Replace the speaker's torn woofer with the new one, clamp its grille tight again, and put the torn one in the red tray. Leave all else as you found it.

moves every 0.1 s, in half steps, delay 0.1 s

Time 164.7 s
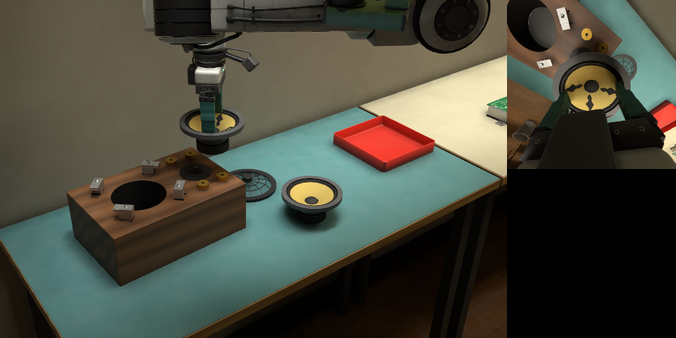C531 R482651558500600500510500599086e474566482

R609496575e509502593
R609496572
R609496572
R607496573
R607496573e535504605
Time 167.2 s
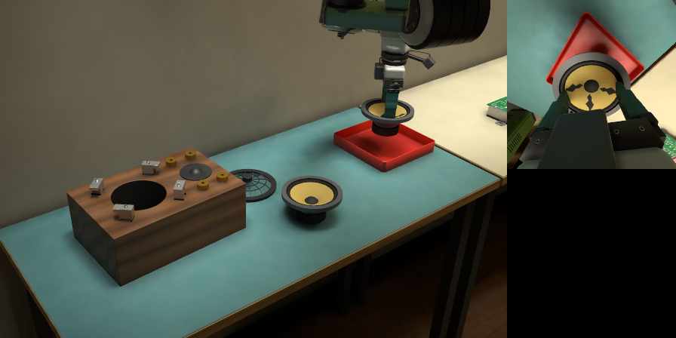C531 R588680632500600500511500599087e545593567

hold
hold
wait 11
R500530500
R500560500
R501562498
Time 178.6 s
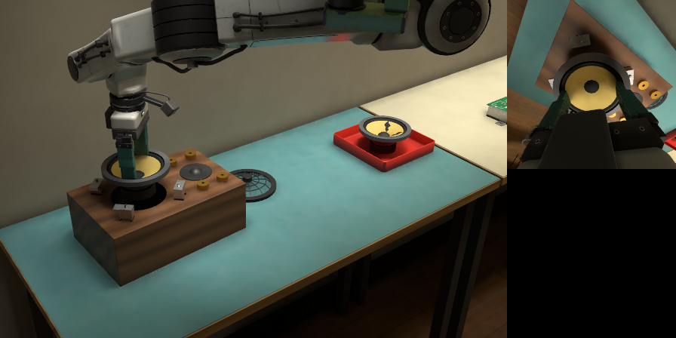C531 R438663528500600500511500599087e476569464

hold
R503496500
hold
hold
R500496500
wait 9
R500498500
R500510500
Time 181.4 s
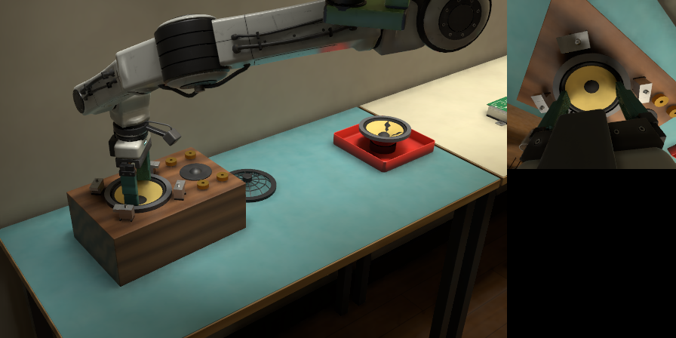C531 R438679528500600500511500599087e476579467

R501500498500500500490
R500500500500500500490
R502500501500500500495
hold
hold
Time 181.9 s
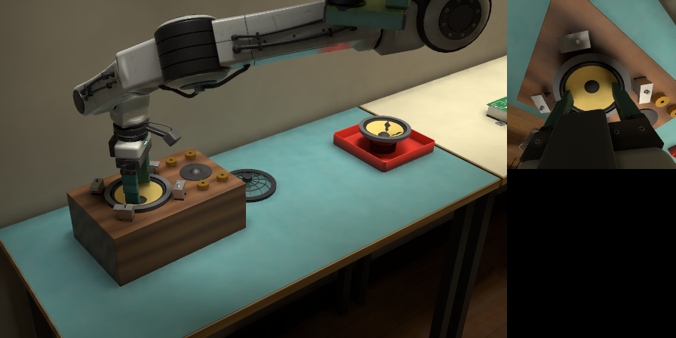C531 R439679528500600500511500599072e476579467

hold
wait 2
R500476500
R502454501500500500466
R507444508
R519450519e496460502
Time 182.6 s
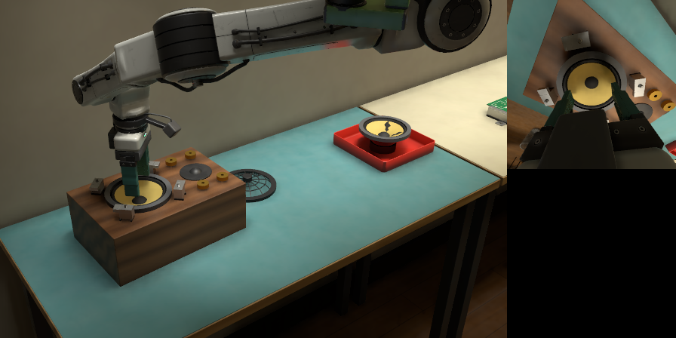C531 R439671528500600500511500599072e476574465

R539464538
R559478558
R576490573e495484541
R582496577e494486555
R584498581e496492564
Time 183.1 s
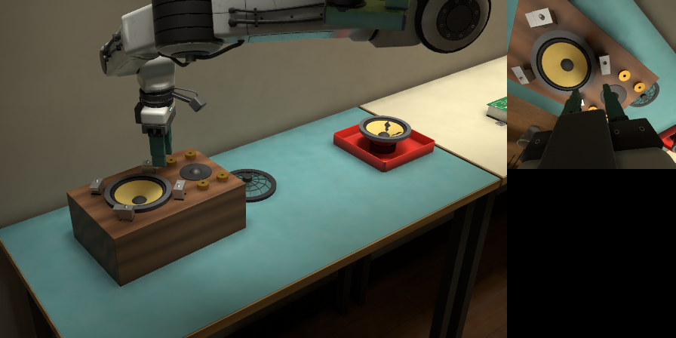C531 R455666544500600500511500599038e475568474

R584498581e499494566
R584500581
R584498581
R585502580e508504578
R583500580e512500578
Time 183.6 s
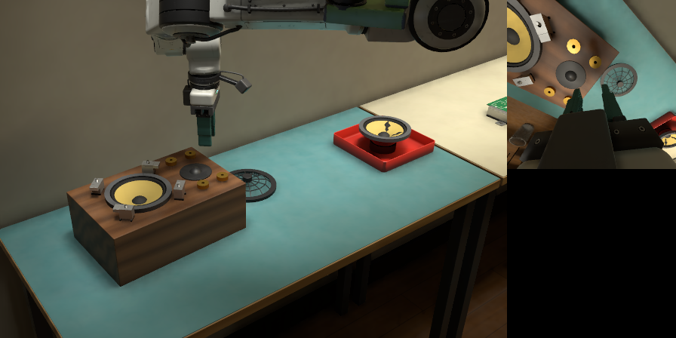C531 R477666566500600500511500599038e475568493

R583504580e516508583
R579518575e521518583
R560552556e522542565
R536580536e522558551
R517598515e519566531
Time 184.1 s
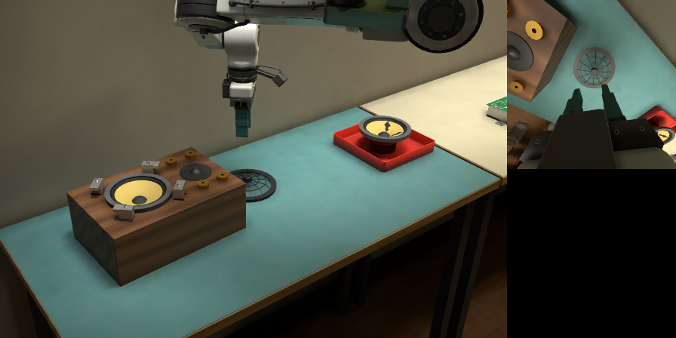C531 R494676582500600499511501599038e481576513

R505588506
R500572500
R500556500
R498550499502500501500
R500550500e513532509
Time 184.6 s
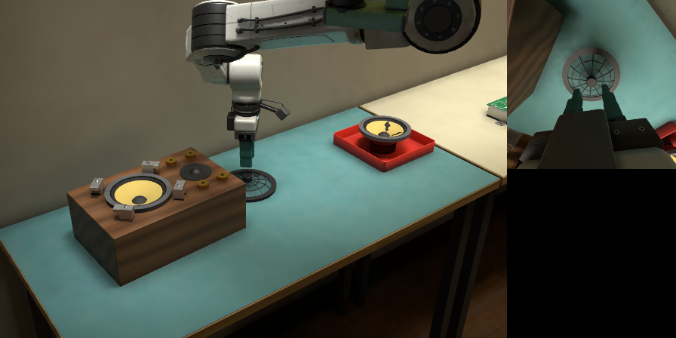C531 R495695583500600500511500599038e484590516

R501532498
R501510498
hold
hold
R499506502
R499514502
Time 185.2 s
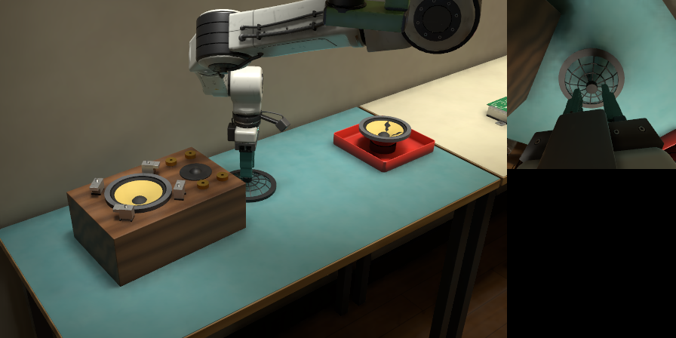C531 R495699583500600500511500599038e486592517

R502522501
R500522500500500500472
R500516500
hold
R500500500
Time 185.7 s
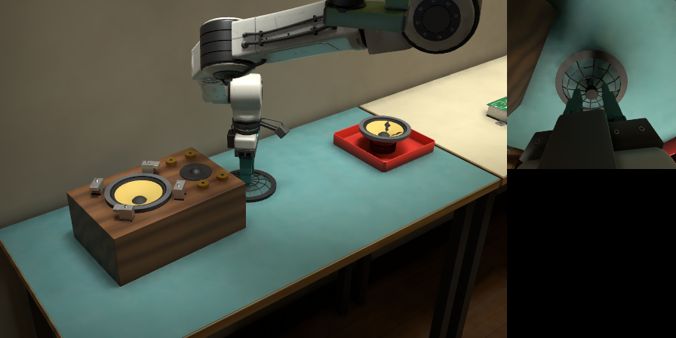C531 R495704583500600500511500599036e487596517

R500500500
hold
hold
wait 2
R500488500
R500474500
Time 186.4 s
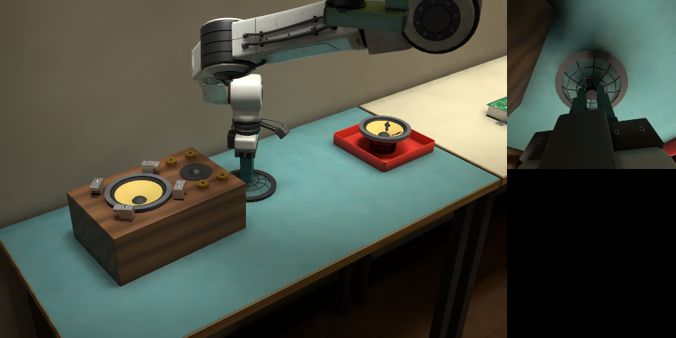C531 R495704583500600500511500599022e487596517

R500450500e485458494
R501434498
R500436500
R500450500
R500458500
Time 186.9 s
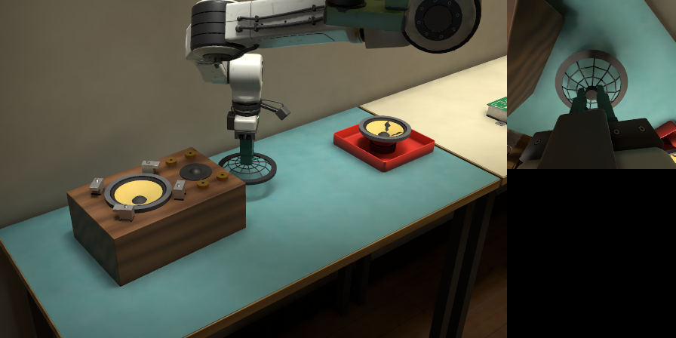C531 R495690583500600500511500599022e483586515

R500460500
R500460500e492470494
R502458501e494466501
R500450500
R501440498
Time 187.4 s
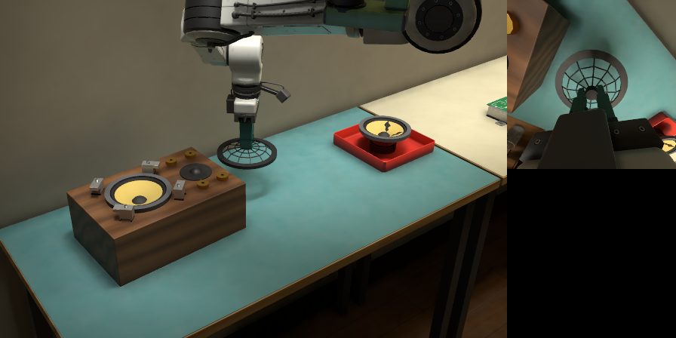C531 R495678583500600500511500599022e481577514

R495422494
R483410485e485440469
R458426459e480446446
R432454433
R419480418e481480414
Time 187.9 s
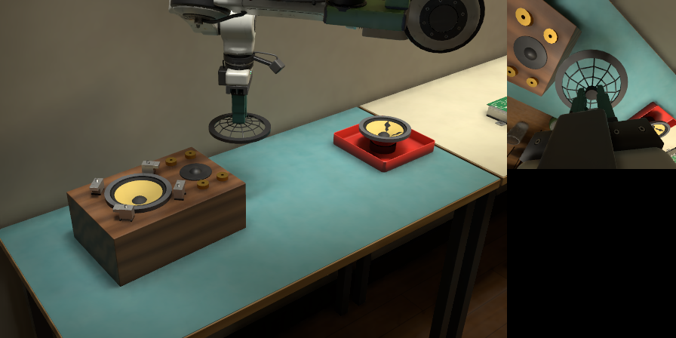C531 R487660575500600500511500599022e477565501

R414492415e485490415
R414498415e490496419
R412500414e495496419
R412502414
R411496415
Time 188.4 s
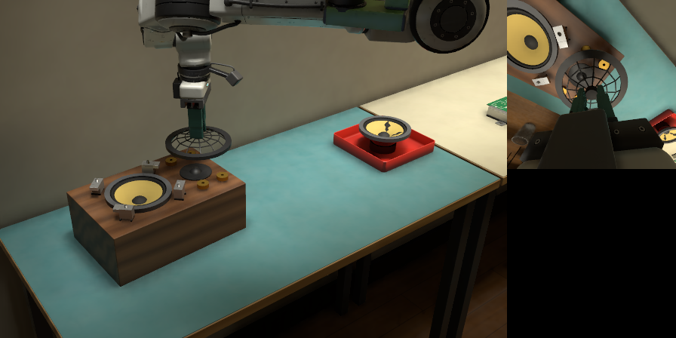C531 R463660552500600500511500599022e474564479

R411498415e504502434
R414502417
R422504423
R436510436
R454522454
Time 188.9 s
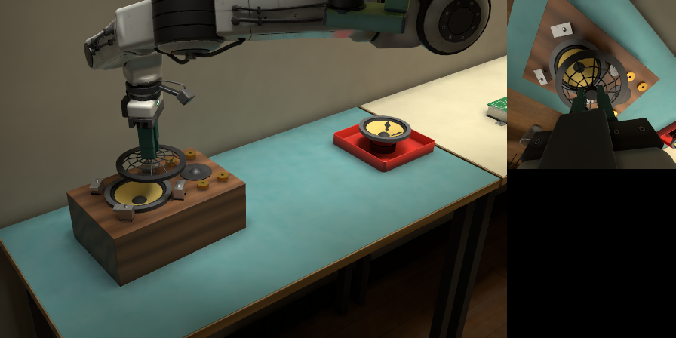C531 R442661531500600500511500599022e476567464

R473530473e502518494
R488526489
R496516499
hold
hold
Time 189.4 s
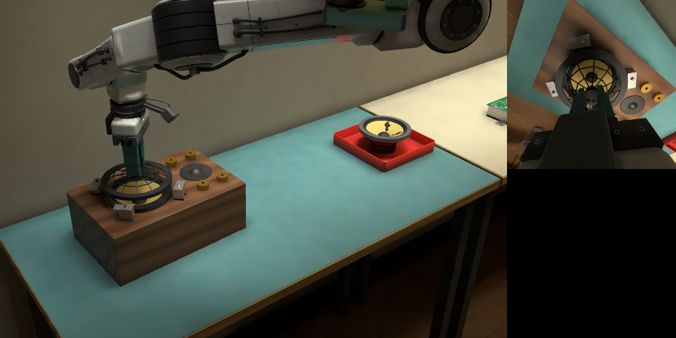C531 R438666528500600500511500599022e476571464

hold
R502510501
R502522501
R501524498
R500520500
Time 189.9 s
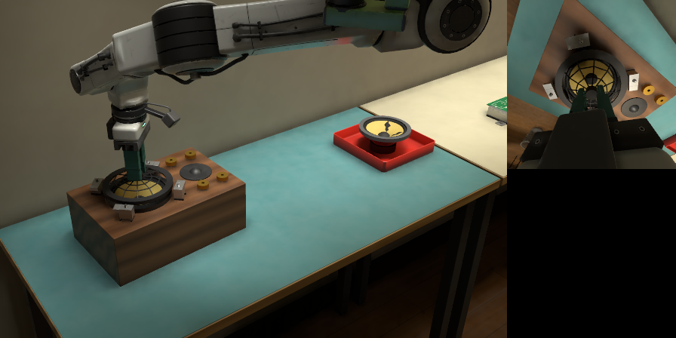C531 R438670528500600500511500599022e476573465

R500516500
R502514501
R500506500
R500502500
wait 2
R500500500500500500514
hold
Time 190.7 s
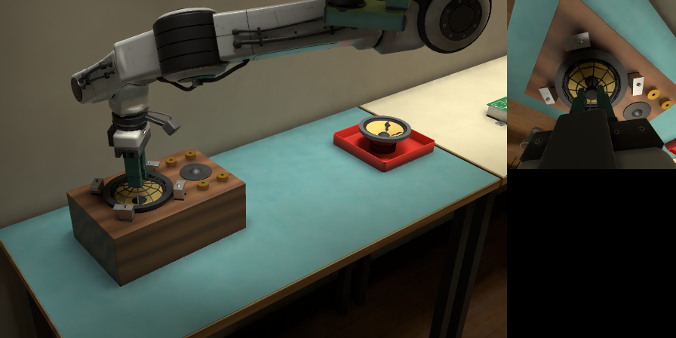C531 R438673528500600500511500599022e476576465

hold
hold
hold
hold
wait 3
Re504522491
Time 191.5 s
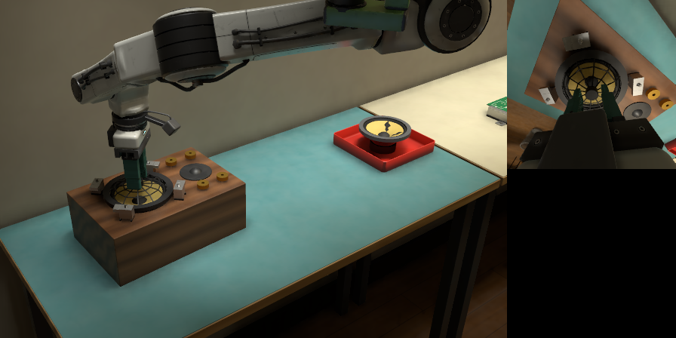C531 R438673528500600500511500599036e476576465

Re510542480
Re513552479
Re513548482
R500498500e514550488
Re515550489
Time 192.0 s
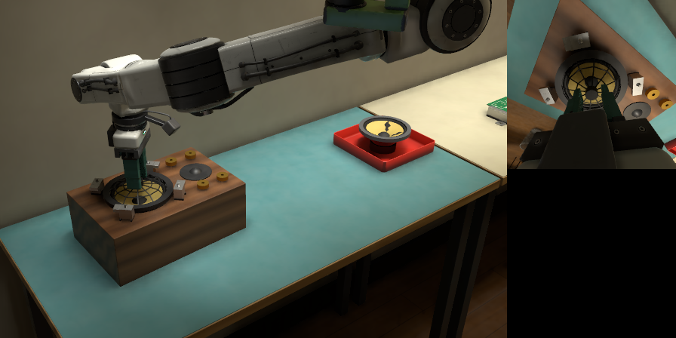C531 R438673528500600500511500599036e479588461

hold
hold
hold
R500484500
R500470493500500500493
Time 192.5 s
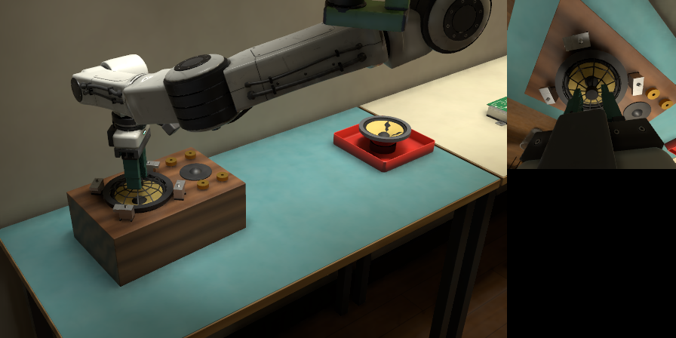C531 R438672528500600500511500599036e480591460

R497468450
R493478408
R489500396
R494522414
R497522450
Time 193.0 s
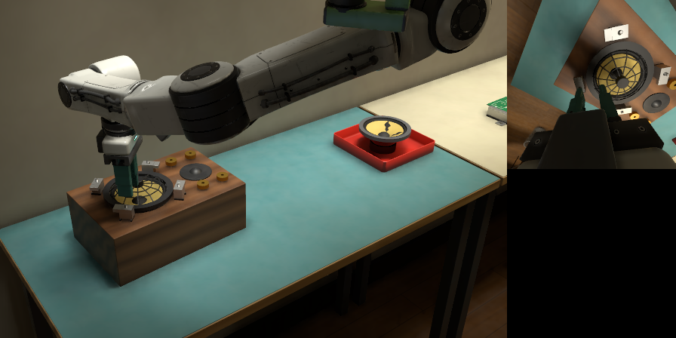C531 R437669508500600500511500599029e485591444

hold
hold
hold
R502506501
R502516501
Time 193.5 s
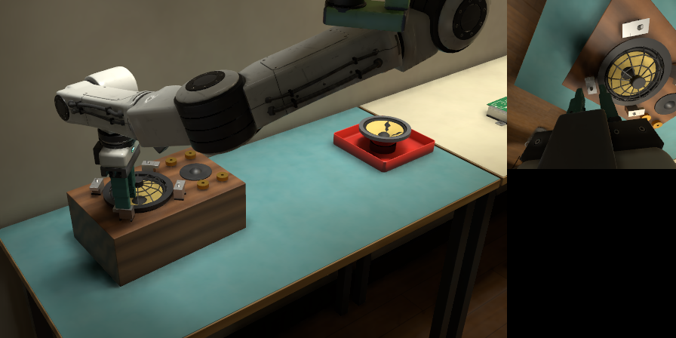C531 R437671506500600500511500599029e486591443

R502522501
R500522500500500500480e501508506
R500516500e499502504
hold
hold
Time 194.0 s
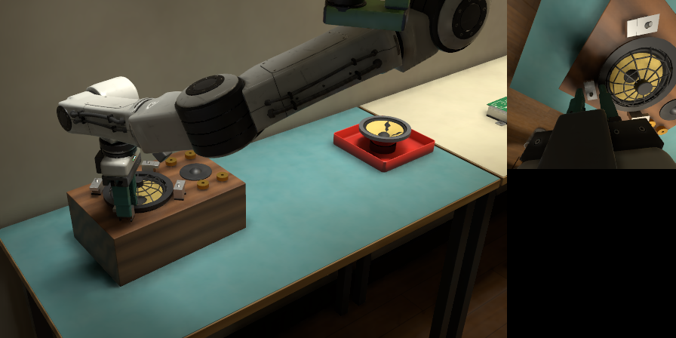C531 R437676506500600500511500599029e486593444

R500500500
hold
hold
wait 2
R500488500
R501478498500506500500
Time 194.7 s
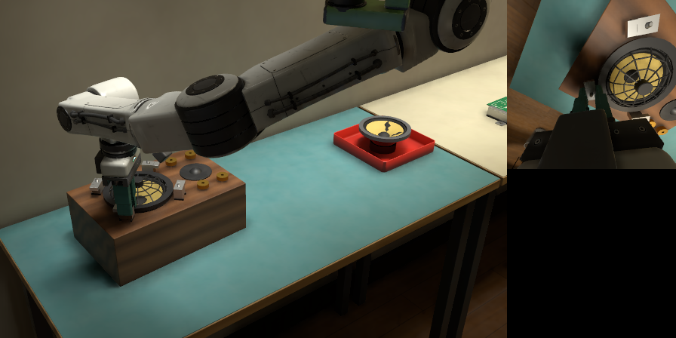C531 R437675506500600500511500599017e486593444

R501480498500542500500
R500492500500582500500e497486498
R500498500500602500500e494484501
R498498499500606500500
R498498499502608501500
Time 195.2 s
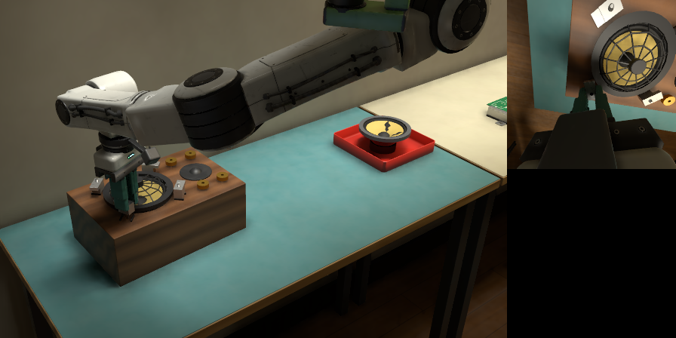C531 R437672506500600500565500576017e485590444

R498500499502608501500e498492499
R498500499499606502500
R498500499499600502500
R500504500500564500500
R500508500
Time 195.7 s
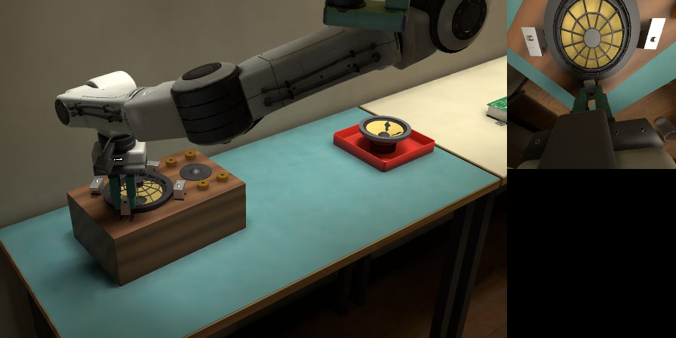C531 R436673506500600500600500494017e485589444

R500516500
R501522498500500500512e499504504
R500516500e499502504
R500506500
R502502501
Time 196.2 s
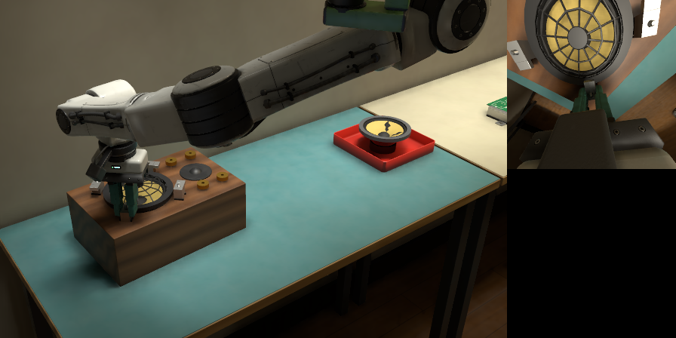C531 R436677506500600500599500490017e485590445

hold
hold
hold
hold
hold
R500486500
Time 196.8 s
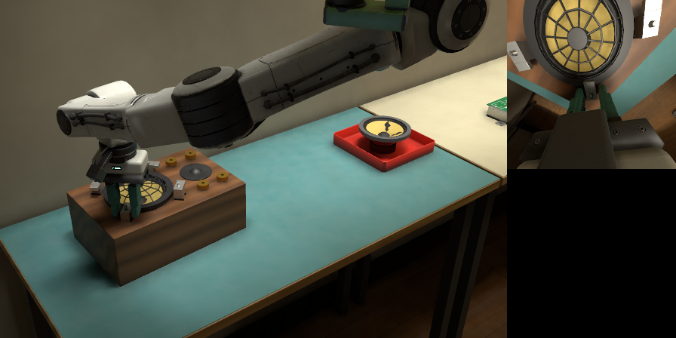C531 R436677506500600500599500490029e485590445

R500476500
R500470500
R499470502
R489468515
R475466534
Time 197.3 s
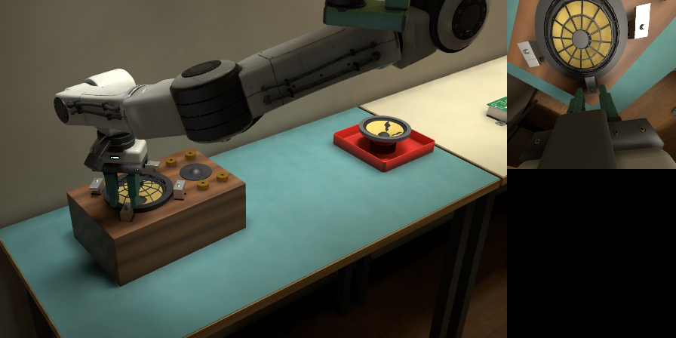C531 R435670507500600500599500490029e484587445

R455476559
R441488578e468494598
R439500584
R441504578
R456516557
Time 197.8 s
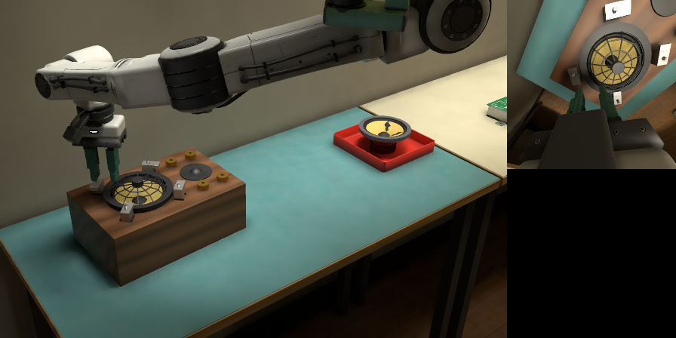C531 R421667525501600500599499490029e477587469

R470524538
R487518518
R495508506
hold
R500500500
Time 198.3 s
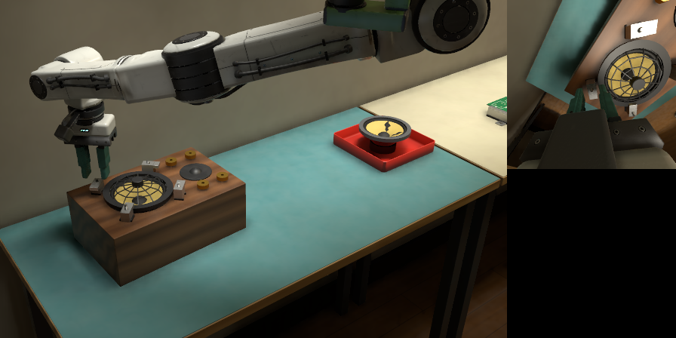C531 R417670531500600500599500490029e477589479

hold
R503506500
R502514501500502500500
R502522501
R500524500500500500480
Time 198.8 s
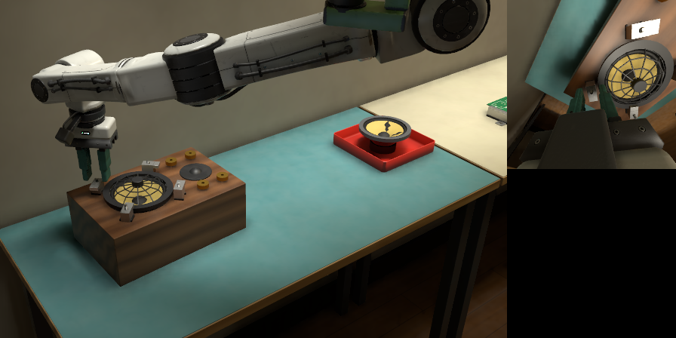C531 R417673531500600500599500489029e478591480

R500516500
R500506500
hold
hold
hold
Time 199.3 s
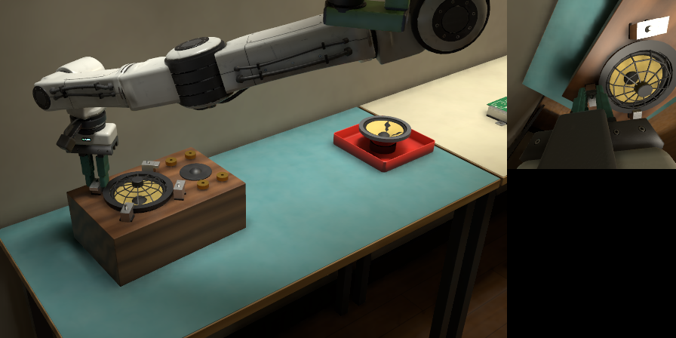C531 R417675531500600500599500489018e478592481

hold
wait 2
R500488500
R500478500500494500500
R500480500500458500500
R500492500500418500500e498492499
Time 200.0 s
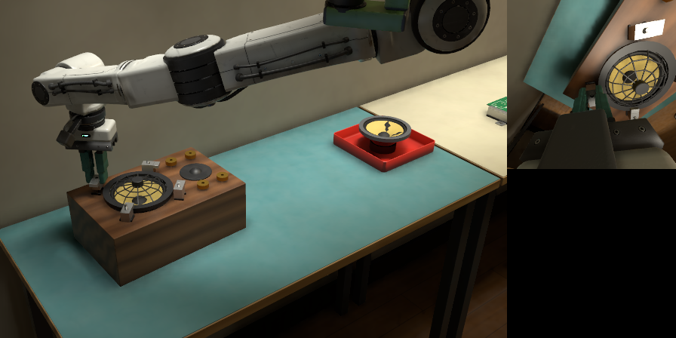C531 R417672531500600500600500501017e478591479

R500498500500396500500e499494502
R498498499500392500500
R498500499500394500500
R498500499500394500500
R500500500500392500500e500498500
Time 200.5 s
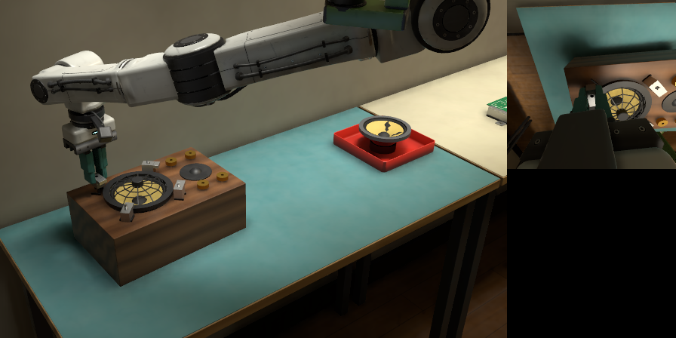C531 R416672531500600500556500583017e478591480

R500500497500400500500
R501502498501438498500
R501510498501476498500
R500518500
R502522501500500500512
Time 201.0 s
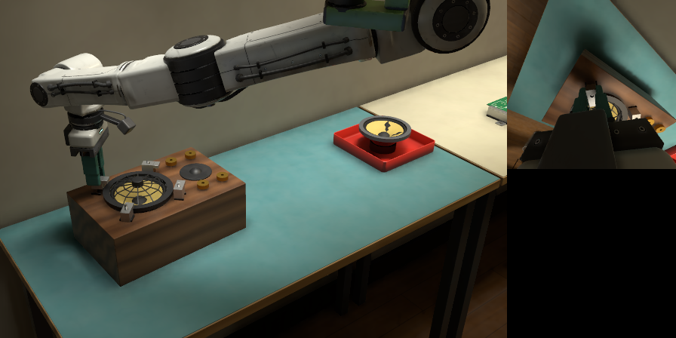C531 R416675530500600500511500599017e478592481

R502514501
R500506500
hold
hold
hold
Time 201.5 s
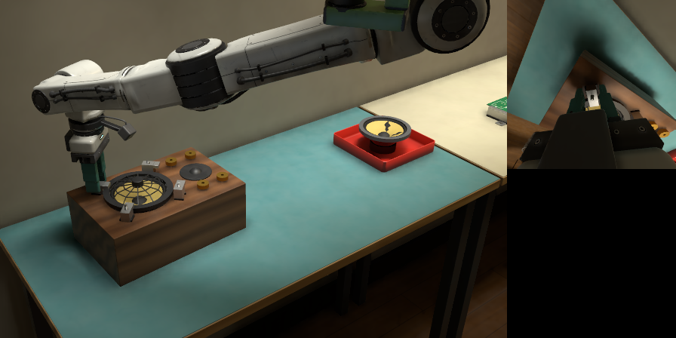C531 R416677530500600500511500599029e478593482

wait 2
R501476498
R504454501
R515450511
R531460525e493474482
R556476546e495478486
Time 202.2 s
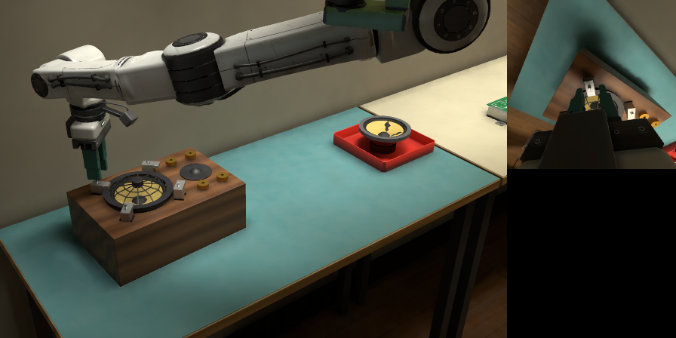C531 R420668533500600500511500599029e477588477

R575488560
R583500563
R576504558
R557516544
R538524530
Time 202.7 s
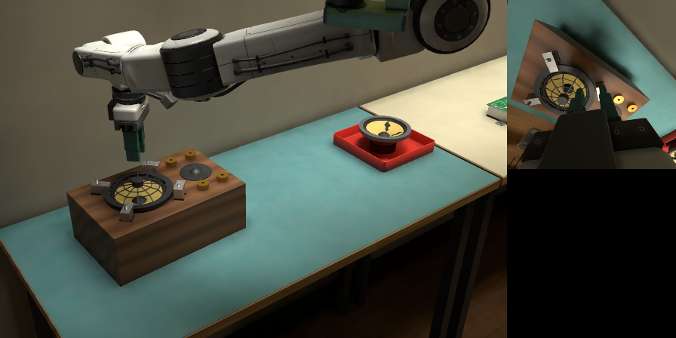C531 R438668548500600500511500599029e477588478

R518518513
hold
R500498500
hold
R500500500
R500506500500498500500
R500514500e500502507
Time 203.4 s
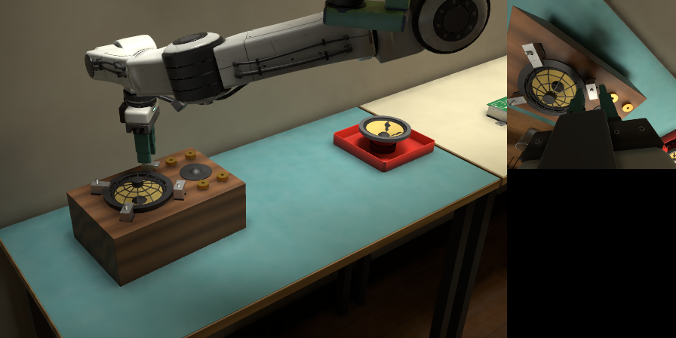C531 R440671549500600500510499599029e477590479

R500522500500498500500
R500524500500498500480
R500516500
R500506500
hold
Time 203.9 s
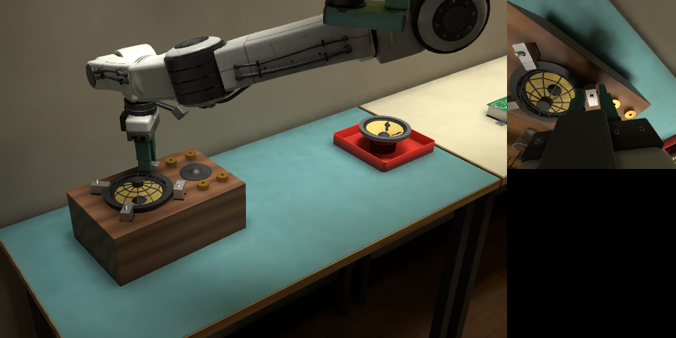C531 R440675550500600500509500600025e478592480

hold
hold
hold
hold
R500488500
R500478500500508500500
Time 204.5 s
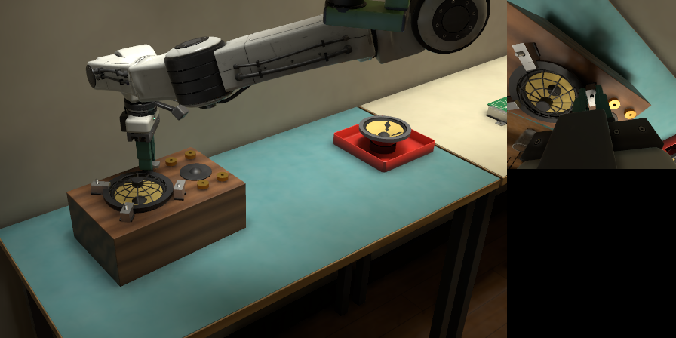C531 R440675550500600500509500600017e478591480

R500480500500544500500
R502492501500584500500e497490500
R503498502500604500500e498490503
R500498503500606500500
R502500501500606500500
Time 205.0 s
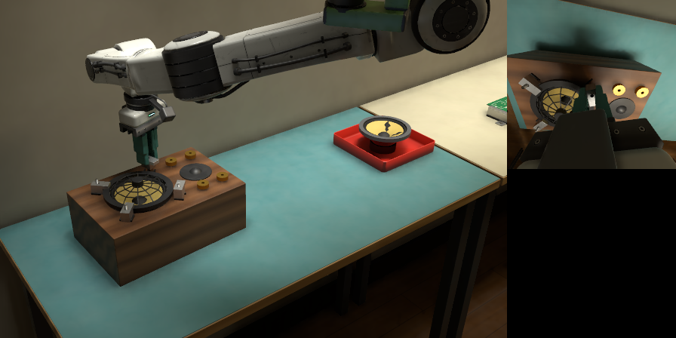C531 R440672550501600500572500570017e477589480

R502500501502608501500e500496497
R502500501502608501500
R502500501499600502500
R503504500499564502500
R501508498500524500500
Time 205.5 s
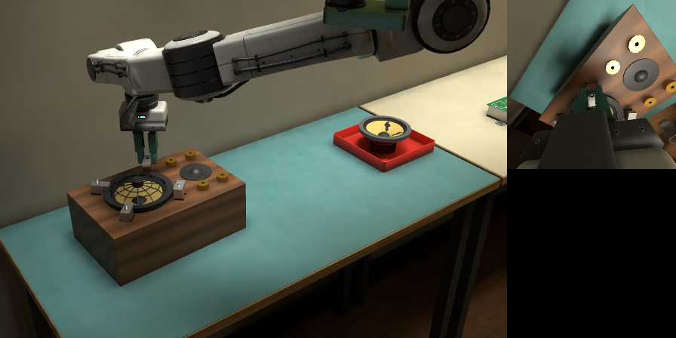C531 R441673550500600500600500491017e477589480

R500516500e501504506
R500522500500500500512
R500516500
hold
hold
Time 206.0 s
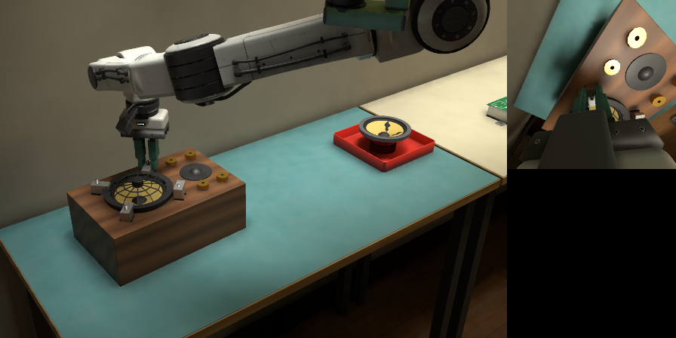C531 R441677550500600500599500489017e478591481

R502500501
hold
hold
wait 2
R500476500
R502454497
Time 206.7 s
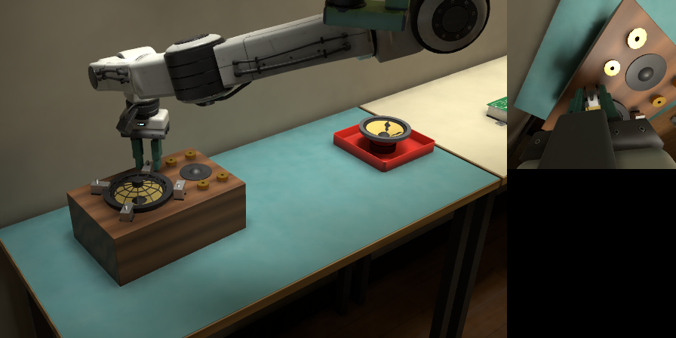C531 R441677550500600500599500489029e477590481

R512450484
R525460466
R542474442e501476424
R559488422e507480409
R566500417e515488405
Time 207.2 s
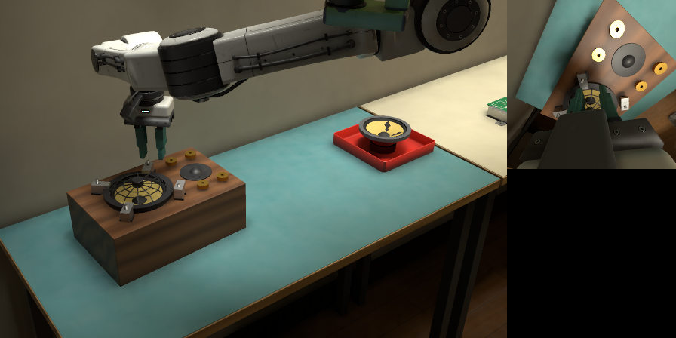C531 R448666541499600500599501489029e477584464

R561506423e520496411
R545518441e518504439
R530524462
R516518482
hold
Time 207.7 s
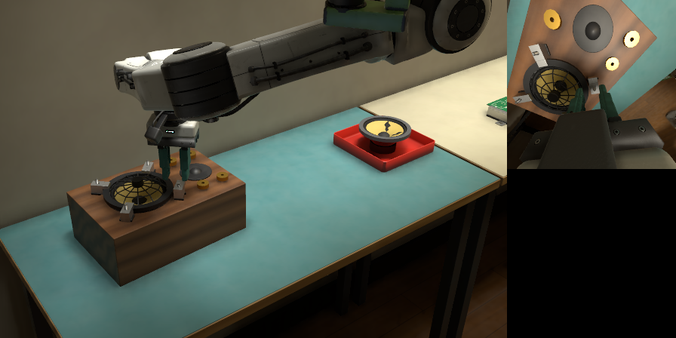C531 R460670526500600500599500489029e481584450

hold
hold
R500508500
R500516500500498500500
R500522500
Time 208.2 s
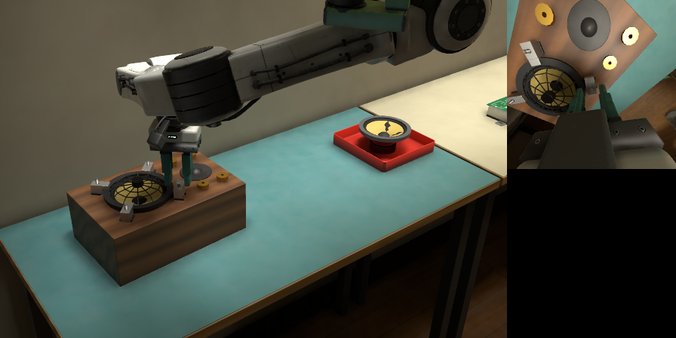C531 R460672525500600500599500490029e482586450

R500522500500500500480
R502516501
hold
R499500502
hold
